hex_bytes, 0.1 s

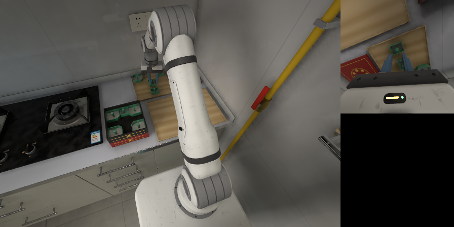R -96 594 677, -1 100 0, -100 -1 -6, 28. Base. Camera 688, 0 80 60, 100 0 0

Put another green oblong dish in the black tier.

7FB80181A800800800BE1800800800
